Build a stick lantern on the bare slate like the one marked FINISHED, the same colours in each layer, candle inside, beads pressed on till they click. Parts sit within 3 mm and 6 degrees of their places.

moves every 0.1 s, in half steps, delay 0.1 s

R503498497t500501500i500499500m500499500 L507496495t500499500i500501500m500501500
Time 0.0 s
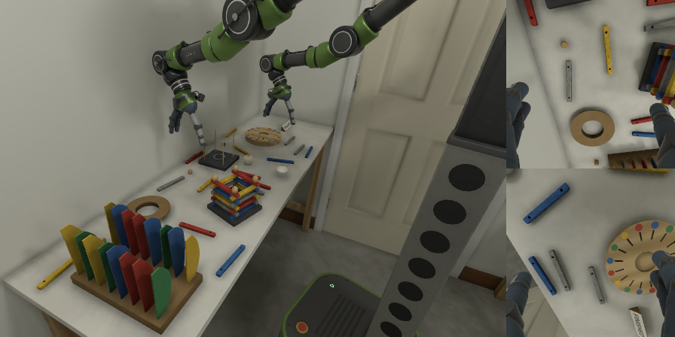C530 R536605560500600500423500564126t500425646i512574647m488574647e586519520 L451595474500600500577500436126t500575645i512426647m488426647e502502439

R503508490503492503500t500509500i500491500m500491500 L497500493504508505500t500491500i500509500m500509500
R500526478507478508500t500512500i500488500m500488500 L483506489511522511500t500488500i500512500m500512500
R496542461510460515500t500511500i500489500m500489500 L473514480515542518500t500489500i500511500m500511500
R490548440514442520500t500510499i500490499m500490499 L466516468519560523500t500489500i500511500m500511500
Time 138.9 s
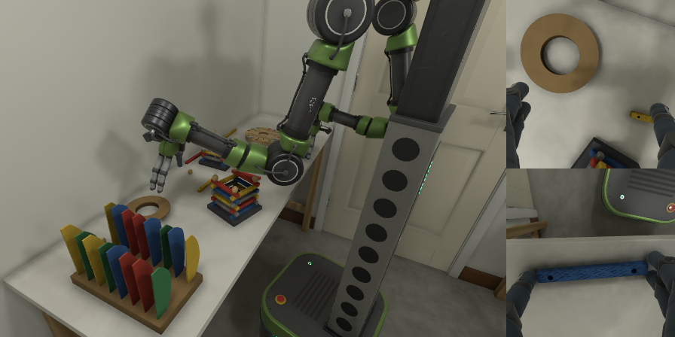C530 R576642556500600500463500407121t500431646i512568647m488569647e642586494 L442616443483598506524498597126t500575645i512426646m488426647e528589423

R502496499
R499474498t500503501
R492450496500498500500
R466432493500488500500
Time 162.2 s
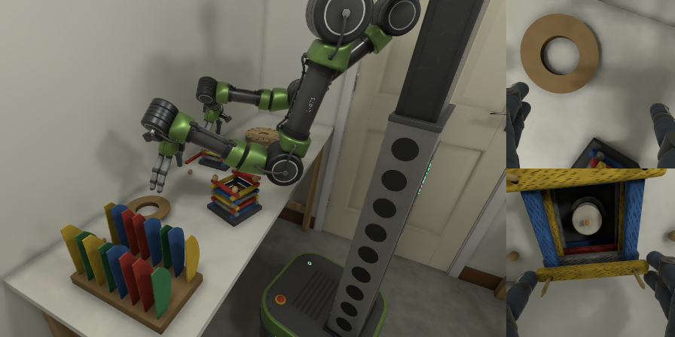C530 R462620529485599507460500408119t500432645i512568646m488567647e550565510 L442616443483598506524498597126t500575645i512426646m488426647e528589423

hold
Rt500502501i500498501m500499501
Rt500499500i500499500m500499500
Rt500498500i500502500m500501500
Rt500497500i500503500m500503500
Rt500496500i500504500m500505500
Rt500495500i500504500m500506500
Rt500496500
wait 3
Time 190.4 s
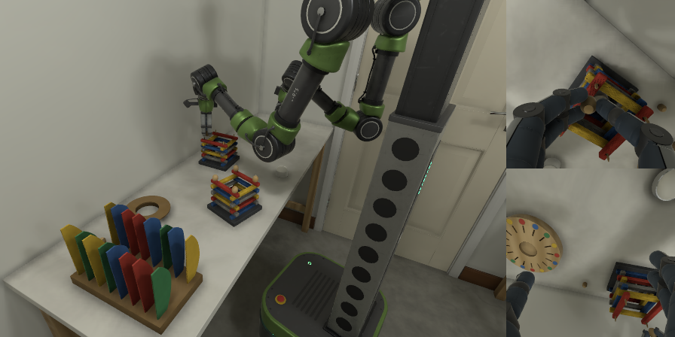C530 R531598537476595518482514403125t500428645i512571646m488570646e615591511 L461609517500600500489500599009t500514646i512488647m488487647e522585446

hold
L500498500
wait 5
L494498502
L487500505
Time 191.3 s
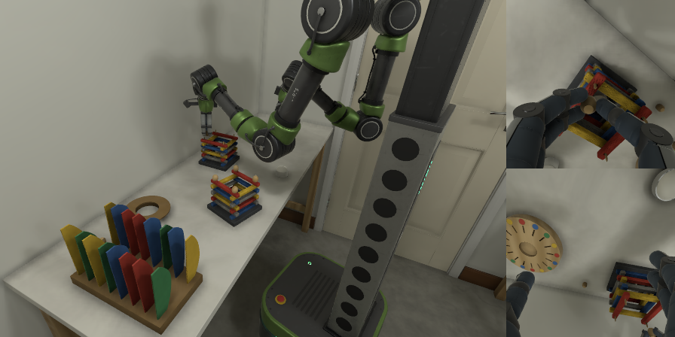C530 R531598537476595518482514403125t500428645i512571646m488570646e615591511 L461609517500600500488500599009t500514646i512488647m488487647e522585446

L481502507
L483504506i500503499
L489508504
L496508501
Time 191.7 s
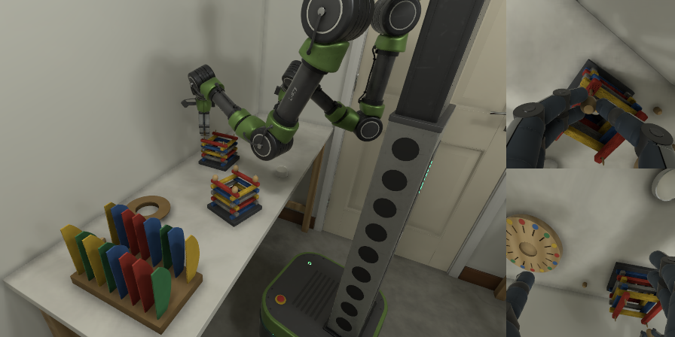C530 R531598537476595518482514403125t500428645i512571646m488570646e615591511 L458609518500600500488500599009t500514646i512489647m488487647e521584447

L500512500
L502512499
L502516499
L502516499
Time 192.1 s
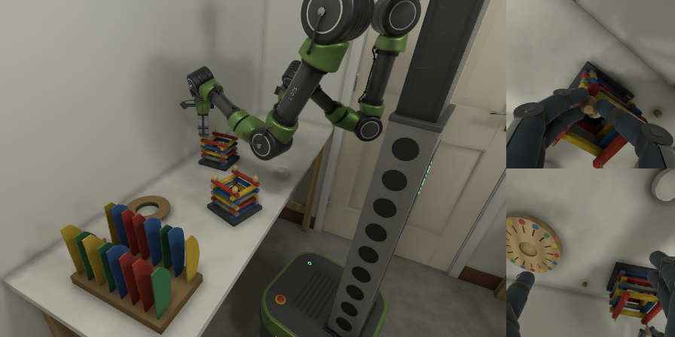C530 R531598537476595518482514403125t500428645i512571646m488570646e615591511 L457611519500600500488500599009t500514646i512489647m488487647e521584447

L502512499
hold
L502502499
hold
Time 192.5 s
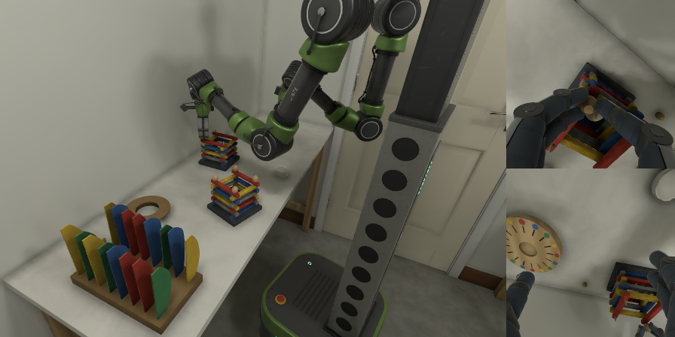C530 R531598537476595518482514403125t500428645i512571646m488570646e615591511 L457613519500600500488500599009t500514646i512489647m488487647e521584447

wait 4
L504500499
hold
hold
hold
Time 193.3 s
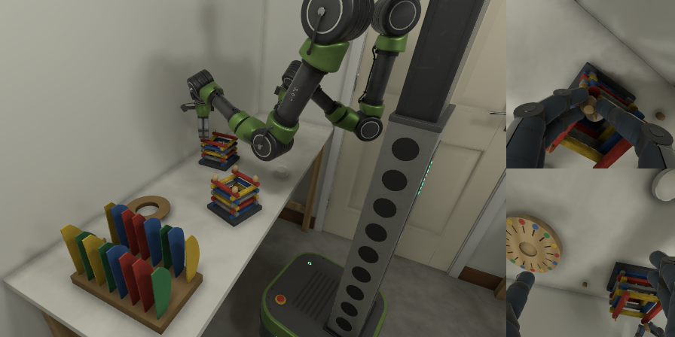C530 R531598537476595518482514403125t500428645i512571646m488570646e615591511 L458613519500600500488500599009t500514646i512489647m488487647e521585447

Lt500498499i500501499m500502499
Lt500500501i500500501m500501500
Lt500502500i500498500m500498500
Lt500503500i500497500m500497500
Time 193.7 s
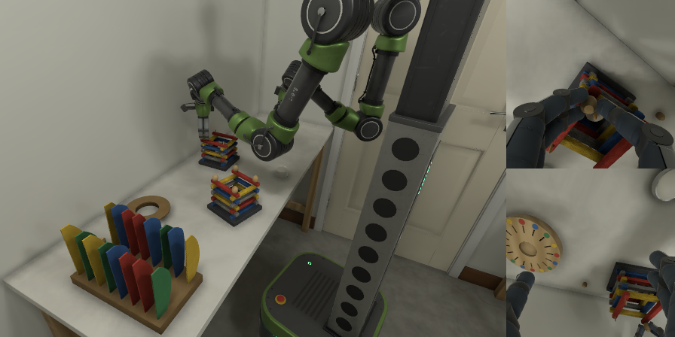C530 R531598537476595518482514403125t500428645i512571646m488570646e615591511 L458613519500600500488500599010t500515646i512488647m488487647e521585447

Lt500504500i500496500m500495500
Lt500505500i500493500m500494500
Lm500496500
Lt500502499
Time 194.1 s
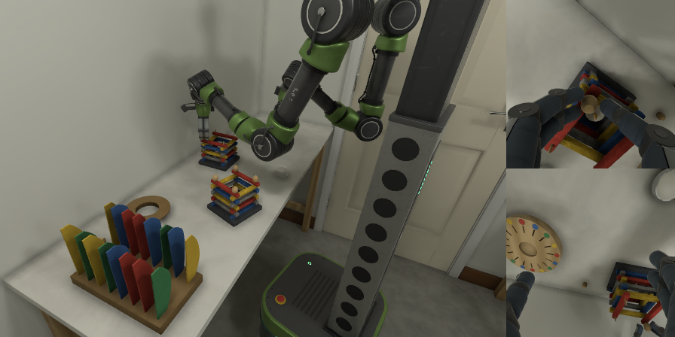C530 R531598537476595518482514403125t500428645i512571646m488570646e615591511 L458614519500600500488500599020t500519646i512483647m488482647e521585447

Li500499500
hold
L501490497m500500499
L501476497
L501466496
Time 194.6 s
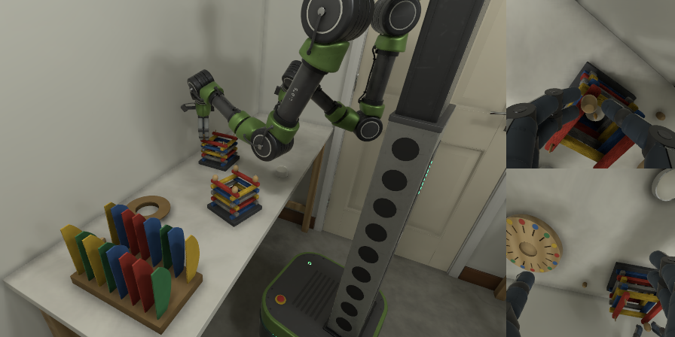C530 R531598537476595518482514403125t500428645i512571646m488570646e615591511 L458612519500600500488500599023t500521645i512481647m488481647e521585447

L502466489
L503474478
L505484466
L506494468
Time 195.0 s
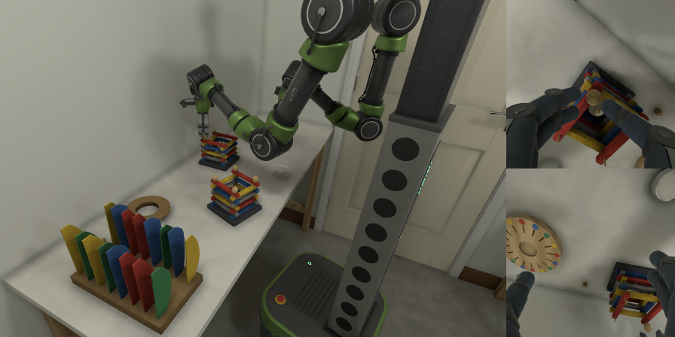C530 R531598537476595518482514403125t500428645i512571646m488570646e615591511 L458608517500600500488500599023t500521645i512481647m488481646e521584447

L505502477
L502508487
L502512493
L502516495
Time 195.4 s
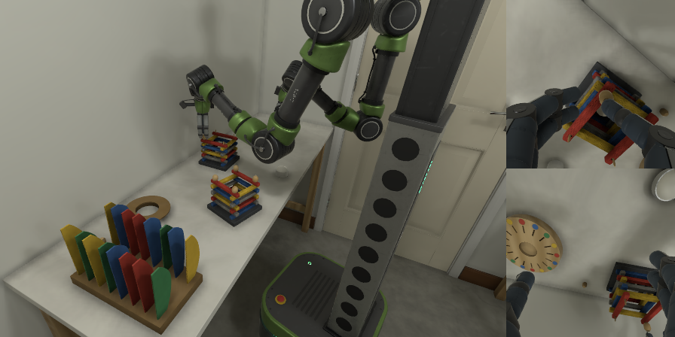C530 R531598536476595518482514403125t500428645i512571646m488570646e615591511 L458609513500600500488500599023t500521645i512481647m488481646e522585445

L502516495
L502520493t500500501
L504526492
L504528492
